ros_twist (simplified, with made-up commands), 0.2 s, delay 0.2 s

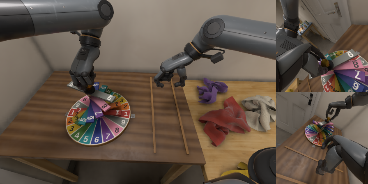R 442 -215 191, -14 2 -99, 36 93 -3, 24, tips 17 19 107, 26 74 109, 6 44 75, -13 41 66. L 494 88 216, 1 -2 -100, 86 -50 1, 14, tips 18 -25 123, 25 -66 125, 6 -45 63, -14 -43 57. Base. Camera 128 -19 525, 67 -15 -72, -22 -98 0

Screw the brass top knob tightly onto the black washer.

right_twist: {linear: {x: 0.000, y: 0.000, z: 0.000}, angular: {x: 0.00, y: 0.00, z: 0.00}}
right_gripper: {position: 0.024}
right_thumb: {thumb_x: 0.000, thumb_y: 0.000, thumb_z: 0.000}
right_index: {index_x: 0.000, index_y: 0.000, index_z: 0.000}
right_middle: {middle_x: 0.000, middle_y: 0.000, middle_z: 0.000}
right_ring: {ring_x: 0.000, ring_y: 0.000, ring_z: 0.000}
left_twist: {linear: {x: -0.003, y: 0.004, z: 0.066}, angular: {x: 0.00, y: 0.00, z: 0.00}}
left_gripper: {position: 0.018}
left_thumb: {thumb_x: -0.001, thumb_y: 0.009, thumb_z: 0.001}
left_index: {index_x: 0.000, index_y: -0.013, index_z: 0.001}
left_middle: {middle_x: 0.000, middle_y: 0.000, middle_z: 0.000}
left_ring: {ring_x: 0.000, ring_y: 0.000, ring_z: 0.000}
cmd_vel: {linear: {x: 0.000, y: 0.000}, angular: {z: 0.00}}
